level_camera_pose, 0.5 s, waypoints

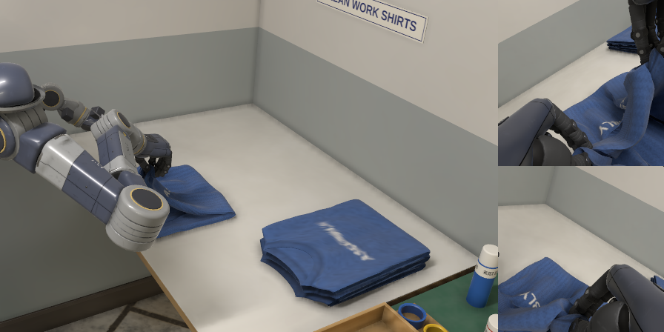R -199 732 1320, -4 95 30, 70 -19 69, 0, tips 15 38 124, 21 52 126, 5 51 127, -12 47 122, -28 49 109. L -306 778 1445, 29 95 -13, -91 23 -34, 0, tips 16 -38 124, 20 -52 126, 7 -52 126, -13 -47 122, -28 -49 109. Base. Camera 1692, 3 47 88, 100 -7 0
R450683580496595530570481569000t500500500i500500500m500500500r500500500l500500500 L424694611529595487409523466000t500500500i500500500m500500500r500500500l500500500 B500500500

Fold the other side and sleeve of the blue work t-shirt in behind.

R449682584493595532571482569000t505537479i498475488m500487492r500500499 L423694612528595484409521466000t504463480i499523489m498512493l500499500
